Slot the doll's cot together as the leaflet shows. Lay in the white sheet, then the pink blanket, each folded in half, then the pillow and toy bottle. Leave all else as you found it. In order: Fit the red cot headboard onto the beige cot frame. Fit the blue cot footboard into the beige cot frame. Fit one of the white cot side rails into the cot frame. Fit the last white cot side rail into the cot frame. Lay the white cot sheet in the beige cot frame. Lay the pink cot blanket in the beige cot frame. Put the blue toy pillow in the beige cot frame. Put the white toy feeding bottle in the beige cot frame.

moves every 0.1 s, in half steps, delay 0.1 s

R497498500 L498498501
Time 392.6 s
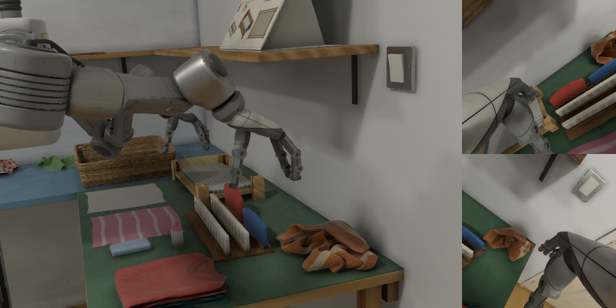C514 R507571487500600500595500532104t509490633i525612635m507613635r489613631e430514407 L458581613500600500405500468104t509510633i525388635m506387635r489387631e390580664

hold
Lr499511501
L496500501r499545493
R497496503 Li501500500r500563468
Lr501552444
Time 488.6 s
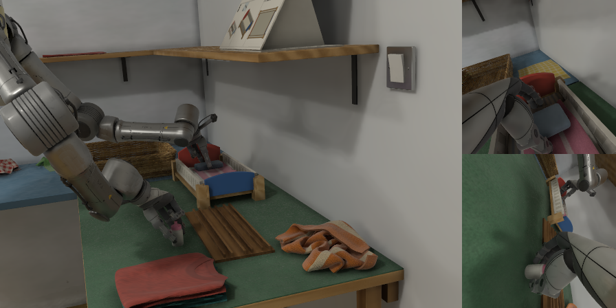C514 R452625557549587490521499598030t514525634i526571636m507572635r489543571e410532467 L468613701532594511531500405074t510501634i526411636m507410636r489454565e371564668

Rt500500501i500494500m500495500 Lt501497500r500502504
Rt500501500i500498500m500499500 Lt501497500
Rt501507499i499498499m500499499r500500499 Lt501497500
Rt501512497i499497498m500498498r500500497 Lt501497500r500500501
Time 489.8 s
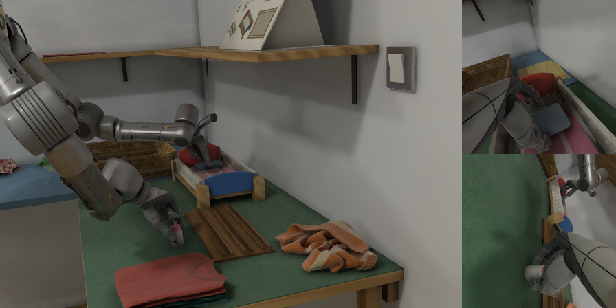C514 R452625557549587490521499598024t515527634i526566636m506568635r489544564e410532467 L468613701532594511531500405072t511493634i526406636m507406635r489456572e371564668

R499426511503502503500t501512497r500501498 L489420502
R504410526505506506500t501512497r500501498e537442500 L479402503t500501500i499498500m500499500e496496520
R508408549510510512500t501512497r500502499e546448513 L455406510t499504500i499495500m500496500e480504528
R513412570516514518500t501512497e550462528 L429422519t500501500i500499500m500499500
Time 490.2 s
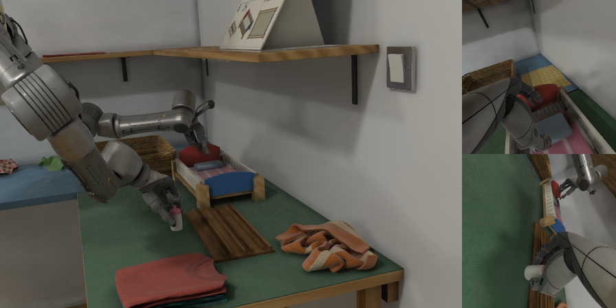C514 R453612560547588491523498597024t515527634i526566635m507568635r489545561e414524466 L466599701533594511531500405072t511493634i526405636m507405635r489456572e370564671

R517424583521516524500t501513497e551474538 L410438528t499503500i500497500m500496500
R519436589522516526500t501513497 L404440530i500499500m500498500
R519454589522518526500t501512497 L404442530t499505500i500495500m500495500
R519472586524518524500t501512497 L406444529t499507500i500493500m500493500e451520508
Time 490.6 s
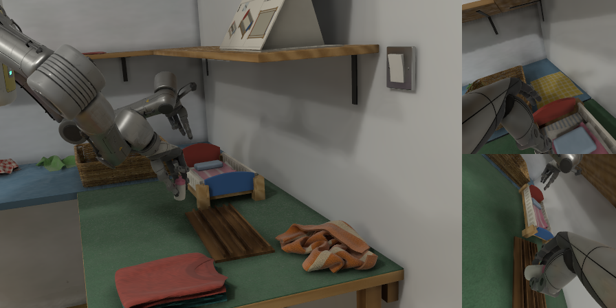C514 R456597575532595498534490593024t515527634i526566635m507568635r489547560e424518472 L450584706533594511531500405079t511496634i525402636m507401636r489456572e359569677

R519484586525518526500t501512497 L432462519t499507500i500492500m500492500e471516494
R519492586525518526500t501512497 L468484509t499505500
R522494587525520526500t501512497
R522496587525520526500t500512497
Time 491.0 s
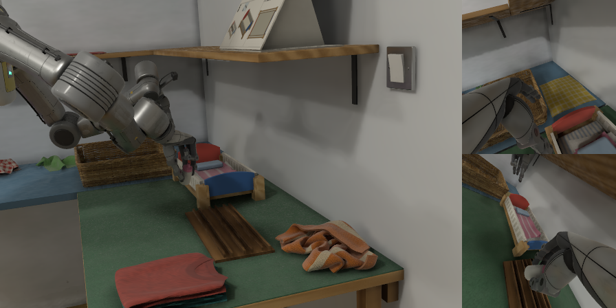C514 R459594592516598510547483587024t515527634i526566635m507568635r489547560e430522483 L437576709533594511531500405094t510504634i526393636m507394636r489456572e352572678

R519496586525520526500t500512497
R518496588527518525500t500513497
R518496588527518525500t500513497e505546564
R519496586525520526500t500513497e502544567
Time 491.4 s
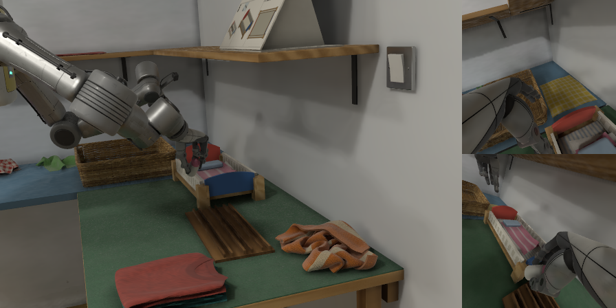C514 R463593613498596528563480575024t515527634i526566635m507568635r489547560e432531495 L437577710532594511531500405097t509505634i526393636m507393636r489456572e352572678

R519498586525520526500t500512497e497548569
R518500585524520524500t500512497e491552572
R517500586525520523500t500513497e488552574
R518498585527520525500t500513497e485550577
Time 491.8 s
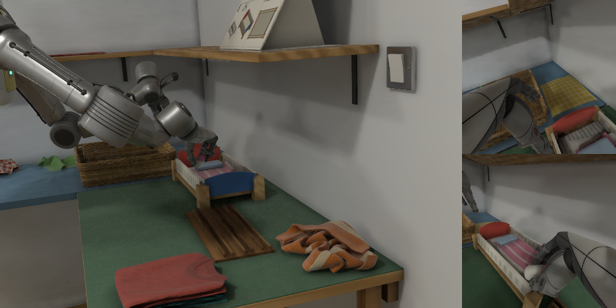C514 R467593631485588545576481562024t515527634i526566635m507568635r489547560e432540508 L437577710532594511531500405097t509505634i526393636m507393636r489456572e352572678

R518500585525520526500t500513497e479550582
R518500585525520526500t500512497e474548586
R517500586525520526500t500512497e472544590
R517502586524520524500t500513497e469540593
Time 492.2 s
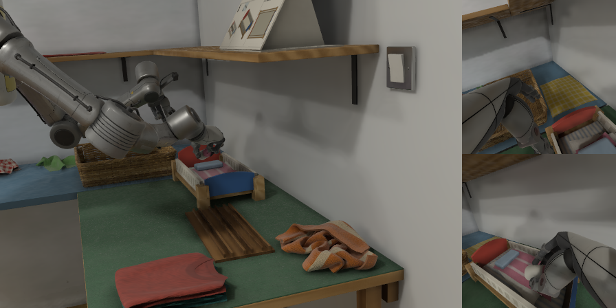C514 R471592650476575562587488548024t515527634i526566635m507568635r489547560e428549524 L437577710532594511531500405097t509505634i526393636m507393636r489456572e352572678

R517502586524520524500t500513497e465536600
R515502585524520524500t500513497e462528602
R515510575517516517500t500512497e466516598
R511520562509510508500t500512497e475502588
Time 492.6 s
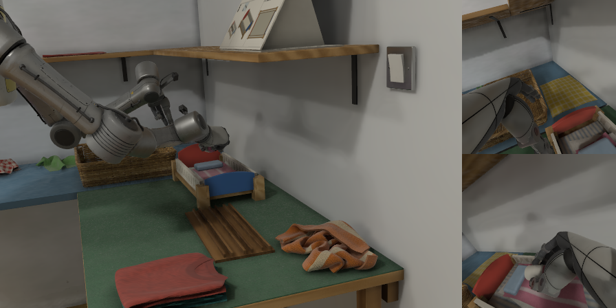C514 R474592669472558577594498535024t515527634i526566635m507568635r489547560e423556543 L437577710532594511531500405097t509505634i526393636m507393636r489456572e352572678

R506518537t500513497
R502508514t500513497
Rt500513497
Rt500512497
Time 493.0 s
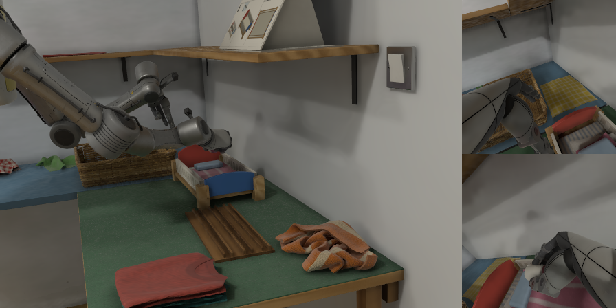C514 R476595678473553580595500531023t515527634i526566635m507568635r489547560e419556555 L437577710532594511531500405097t509505634i526393636m507393636r489456572e352572678

Rt500512497
Rt500513497
Rt500513497
R499498496t500513497 L499498496
Rt500512497
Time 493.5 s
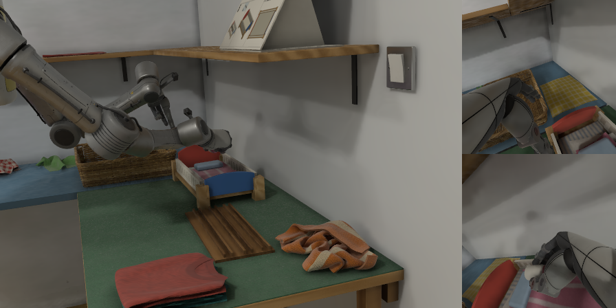C514 R476595678474554580595500531023t515527634i526566635m507568635r489547560e419556555 L437577710532594511531500405097t509505634i526393636m507393636r489456572e352572678

Rt500512497
Rt500513497
Rt500513497
R496506495501500502500t500513497
R496528490t500512497
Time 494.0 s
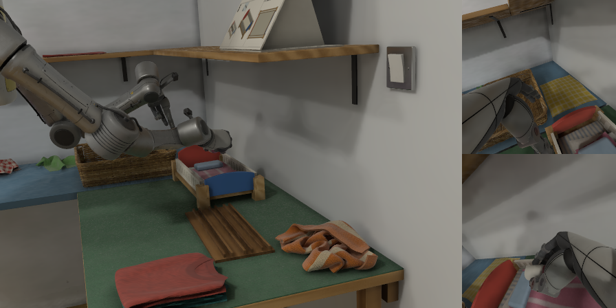C514 R476595678474554580595500531023t515527634i526566635m507568635r489547560e419556555 L437577710532594511531500405097t509505634i526393636m507393636r489456572e352572678

R494548487501500502500t500512497
R495556491t500513497
R496556495t500513497
R499552498t500513497
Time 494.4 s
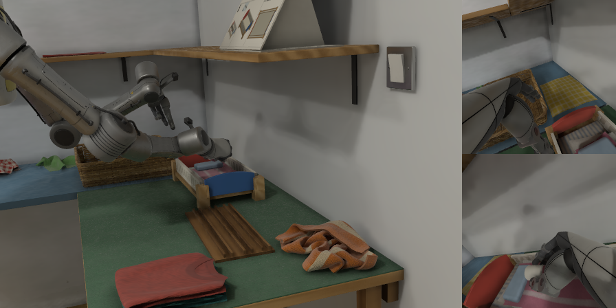C514 R476603676473553581595500531024t515527634i526566635m507568635r489547560e417557556 L437577710532594511531500405097t509505634i526393636m507393636r489456572e352572678

R499544498t500513497
R499528498t500513497
R497514497t500512497
Rt500512497
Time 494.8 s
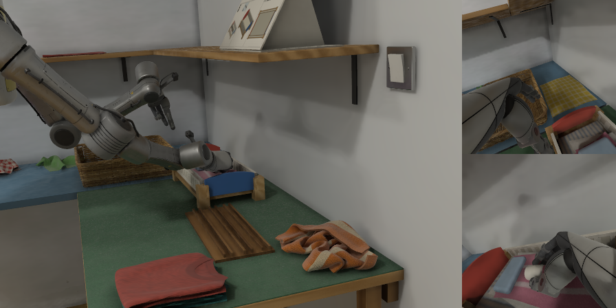C514 R476613676473553581595500531023t515527634i526566635m507568635r489547560e415557562 L437577710532594511531500405097t509505634i526393636m507393636r489456572e352572678

Rt501512498i499493498m500494498
Rt501512498
Rt501512498
Rt501513497
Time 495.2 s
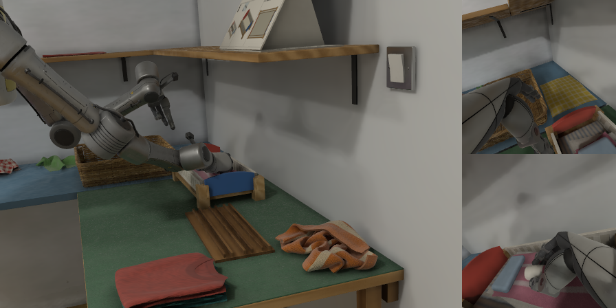C514 R476614676473553581595500531024t515527634i526565635m507568635r489547560e415557562 L437577710532594511531500405097t509505634i526393636m507393636r489456572e352572678

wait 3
R495496497t501508499i499496499m500496499
R496494495502500499500t500501500i500499500m500499500
Rt500499500i500501500m500501500
R497494497
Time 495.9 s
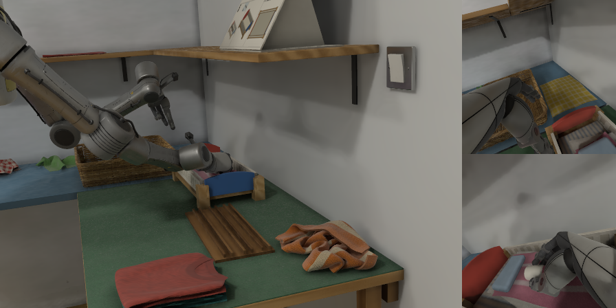C514 R475614676473553581595500531024t515527634i526566636m507568636r489547560e414558562 L437577710532594511531500405097t509505634i526393636m507393636r489456572e352572678

Rt500500499i500501500m500501500
Rt500499500i500501500m500501500
R497494497t499496500i500504500m500504500
Rt499494500i500510500m500509500r500498504
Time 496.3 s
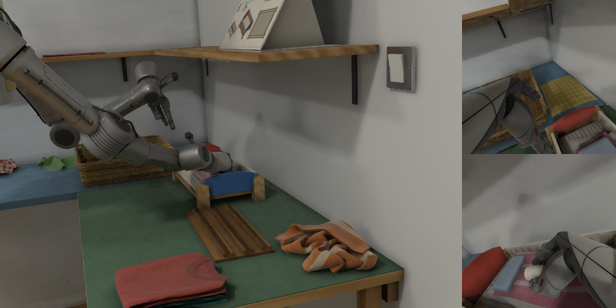C514 R475613676474553581595500531028t514525634i526567636m507570636r489547560e414558561 L437577710532594511531500405097t509505634i526393636m507393636r489456572e352572678

Rt499493500i500513500m500511500r500497507
R497492497t499496500i499510500r500497507
R497470497t500499500r500499506
R499446493t500502500r500500504
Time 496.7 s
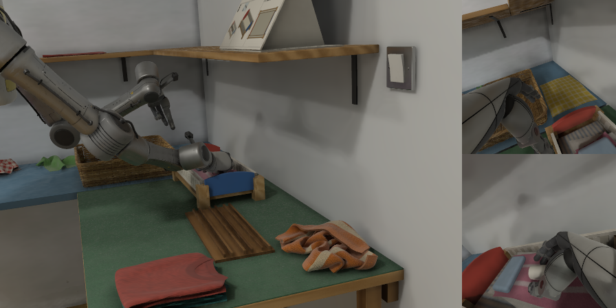C514 R475613676474553581595500531044t513519634i526579636m507579636r489544566e414558561 L437577710532594511531500405097t509505634i526393636m507393636r489456572e352572678

R499424480
R492414467t500501500i500501500m500501500
R472416455t499496500i500505500m500505500e516506420
R450426451t500499500i500501500m500501500
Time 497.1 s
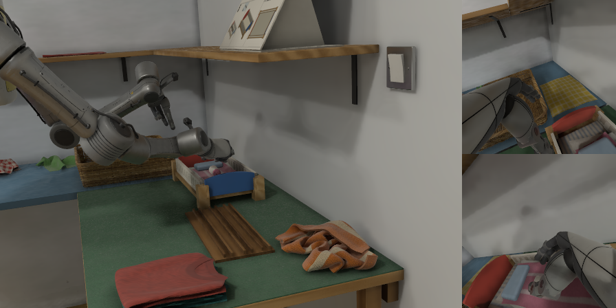C514 R475599673474553581595500531046t513520634i525582636m507582636r489544571e417559551 L437577710532594511531500405097t509505634i526393636m507393636r489456572e352572678

R435436450t499497500i500503500m500503500
R430442452t500499500i500501500m500501500
R427444452t499496500i500504500m500504500
R431448454t499493500i500507500m500507500
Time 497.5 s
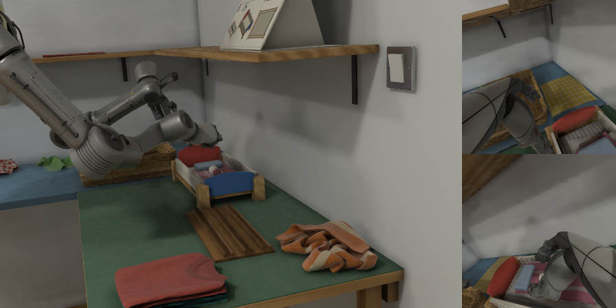C514 R464585663475553581595500530052t513517634i525585636m507585636r489544571e414564535 L437577710532594511531500405097t509505634i526393636m507393636r489456572e352572678

R455466470t498490500i500510500m500510500
R482486489t498489500i500511500m500511500
R496498501t498490500i500510500m500510500
hold
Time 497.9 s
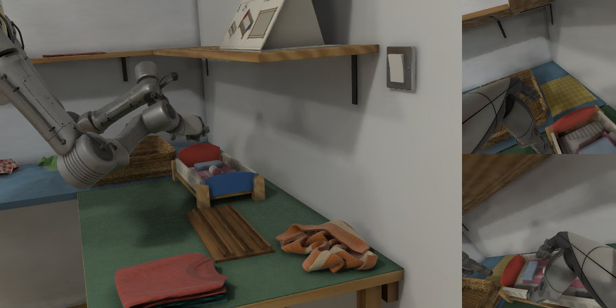C514 R455578656474553581595500531073t511507634i526596636m507596636r489544571e411566527 L437577709532594511531500405097t509505634i526393636m507393636r489456572e352572678

hold
hold
R497498497
hold
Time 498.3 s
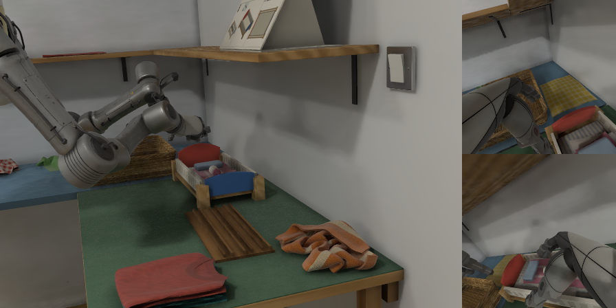C514 R455578657474553581595500531086t510500634i526602636m507602636r489544571e411566527 L437577710532594511531500405097t509505634i526393636m507393636r489456572e352572678

hold
L499498498
hold
hold
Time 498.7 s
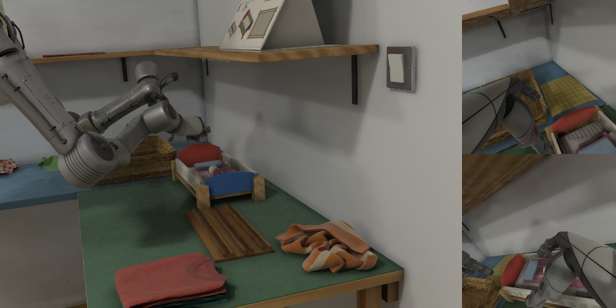C514 R455579656474552581595500531086t510500634i526602636m507602636r489544571e411566527 L437577710532594511531500405097t509505634i526393636m507393636r489456572e352572678

hold
hold
hold
hold
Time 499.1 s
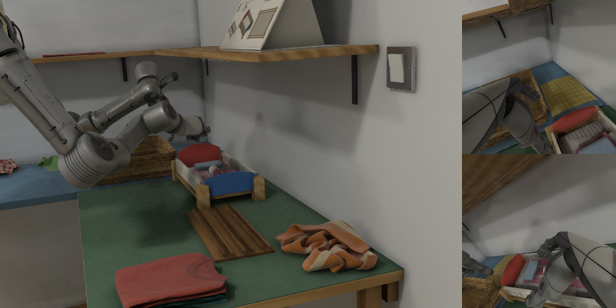C514 R455578656474552581595500531086t510500634i526602636m507602636r489544571e411566527 L437577710532594511531500405097t509505634i526393636m507393636r489456572e352572677

done
